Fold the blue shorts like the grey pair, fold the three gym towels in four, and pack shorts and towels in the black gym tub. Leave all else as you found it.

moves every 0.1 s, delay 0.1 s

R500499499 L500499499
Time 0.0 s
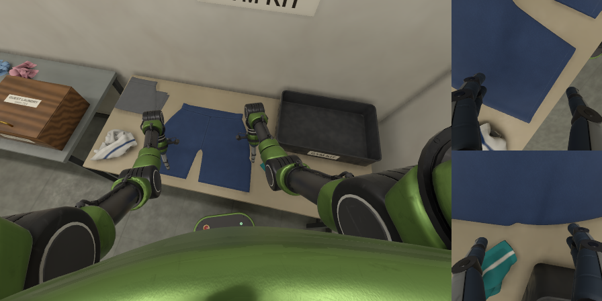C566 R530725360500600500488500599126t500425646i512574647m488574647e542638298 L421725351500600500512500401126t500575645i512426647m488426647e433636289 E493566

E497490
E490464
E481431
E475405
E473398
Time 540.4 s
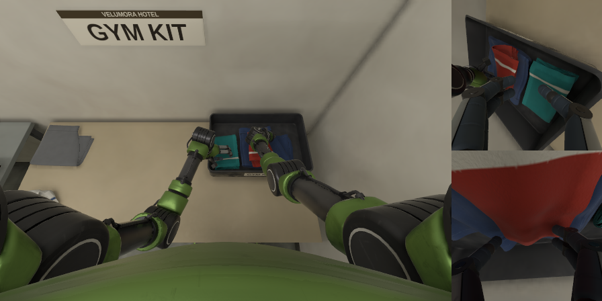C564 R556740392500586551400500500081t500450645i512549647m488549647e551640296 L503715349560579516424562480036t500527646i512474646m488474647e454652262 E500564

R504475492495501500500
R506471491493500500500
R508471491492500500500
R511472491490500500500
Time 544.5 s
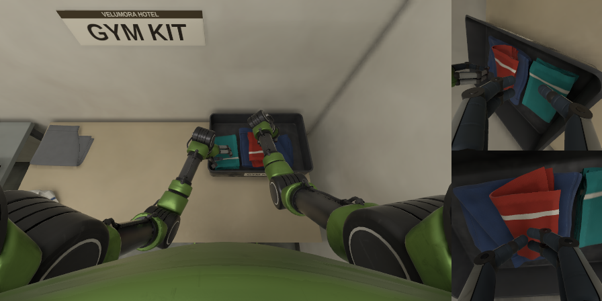C564 R557726372500600505400500500000t500493642i512509644m488508644e553644287 L503715349560579516424562480036t500527646i512474646m488474647e454652262 E500564

R488509489495500500500m500503501
R488509489495499500500t500499501
R488509488496500500500
R488509488496500500500
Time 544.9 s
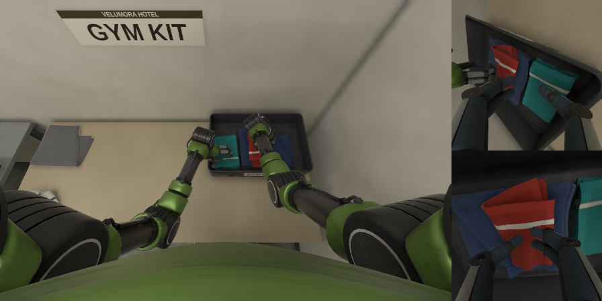C564 R554729369501600500400501500012t500485645i512514647m488514646e551644289 L503715349560579516424562480036t500527646i512474646m488474647e454652262 E500564

R489510488496500500500
R489510489495500500500
R491511490495500500500
R492511492496500500500
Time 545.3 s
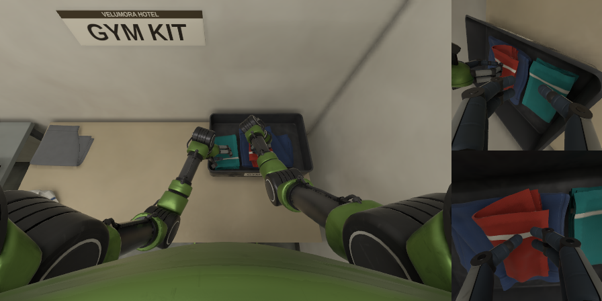C564 R549733365501600494400501500013t500484646i512514647m488515646e549643290 L503715349560579516424562480036t500527646i512474646m488474647e454652262 E500564

R493511494497500501500
R494512494498500501500
R496511495
R497510496
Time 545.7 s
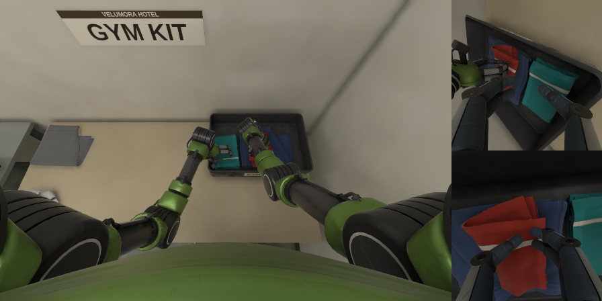C564 R547737362500600490400500500013t500484646i512514647m488515646e548640294 L503715349560579516424562480036t500527646i512474646m488474647e454652262 E500564

R498509497
R498507498
R499505499
hold
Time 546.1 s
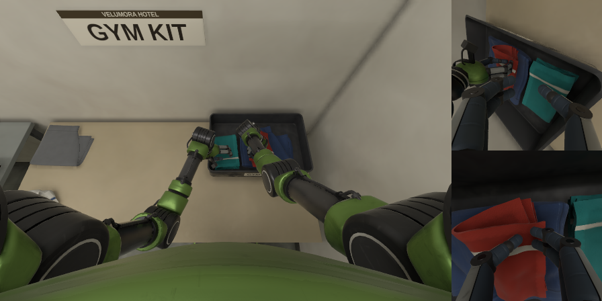C564 R546741362500599490400500500013t500484646i512514647m488515646e547639296 L503715349560579516424562480036t500527646i512474646m488474647e454652262 E500564

hold
hold
R501500498
R501501498
R501503498
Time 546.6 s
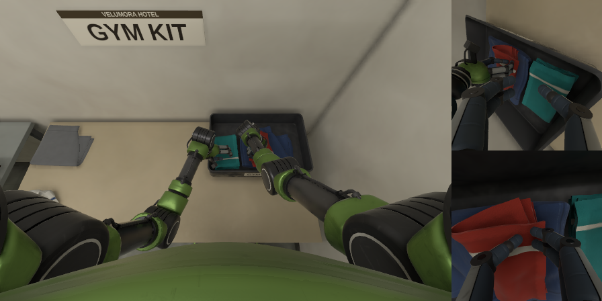C564 R546741362500599490400500500013t500484646i512514647m488515646e546638297 L503715349560579516424562480036t500527646i512474646m488474647e454652262 E500564

R500503498
R500504498
R500503497
R501503497
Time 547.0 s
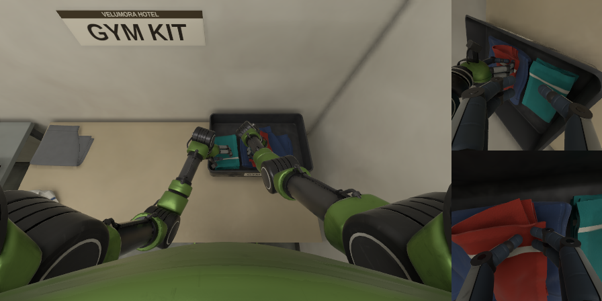C564 R546743361500599490400500500013t500484646i512514647m488515646e546637298 L503715349560579516424562480036t500527646i512474646m488474646e454652262 E500564

R501501496
R502500495
R502500494
R502500494
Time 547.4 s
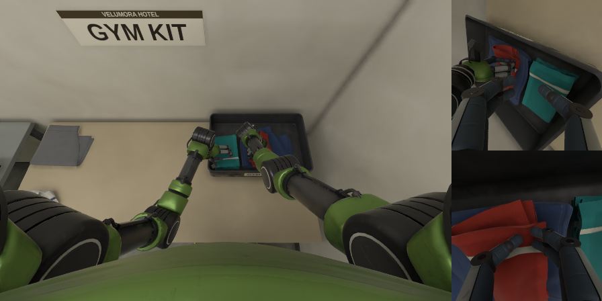C564 R546744361500599490400500500013t500485646i512514647m488515646e546638298 L503715349560579516424562480036t500527646i512474646m488474647e454652262 E500564

R502500493499500500500
R503500493t500499500
R503500492
R503499492i500501500
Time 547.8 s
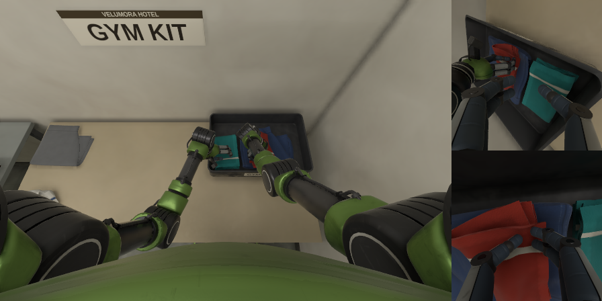C564 R546744359500599489400500500013t500485646i512514647m488515646e547639296 L503715349560579516424562480036t500527646i512474646m488474647e454652262 E500564

R502499493
R502499493
hold
R501500496
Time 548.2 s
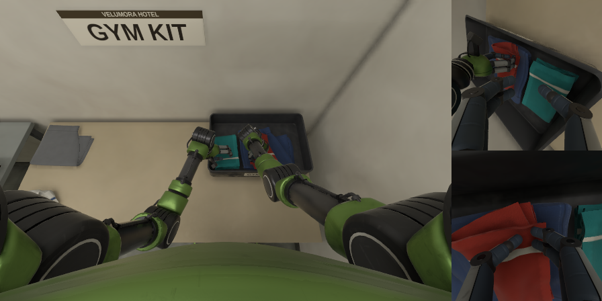C564 R547744357500599489400500500013t500484645i512515647m488515646e548641293 L503715349560579516424562480036t500527646i512474646m488474647e454652262 E500564

hold
hold
hold
hold
Ri500499500
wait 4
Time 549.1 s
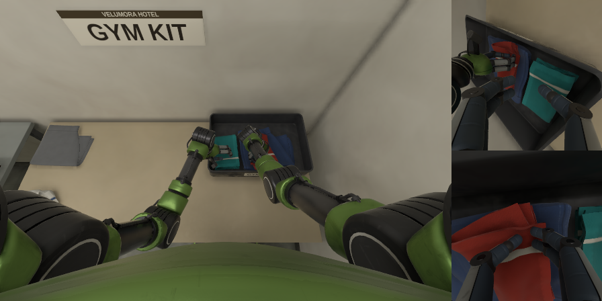C564 R548744357500599489400500500013t500484645i512514647m488515647e548642292 L503715349560579516424562480036t500527646i512474646m488474647e454652262 E500564

hold
Ri500501500m500499501
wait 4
Rt500500499m500500499
hold
hold
Rt500500501
R500499499i500499499m500498499
R500499500t500505498i500495498m500495498
R499499501t500510496i500491497m500491497
R499500503t500508497i500493498
R498499504t500504499i500496499m500496499
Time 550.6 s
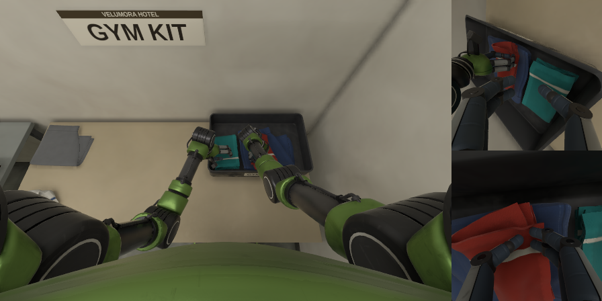C564 R548744357500599489400500500006t500488644i512511645m488511645e548641292 L503715349560579516424562480036t500527646i512474646m488474647e454652262 E500564

R498499506t500499501i500499501
R498499506501500500500i500501501m500501501
R498499506t500497501i500502501
R497499505t500497501i500502501
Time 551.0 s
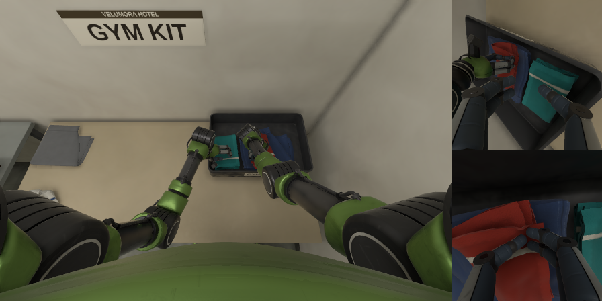C564 R547744359500599489400500500000t500491643i512508645m488507644e547639296 L503715349560579516424562480036t500527646i512474646m488474647e454652262 E500564

R497499505m500502501
R497499505t500498501
R498499504t500498501i500502501m500502501
R499499503
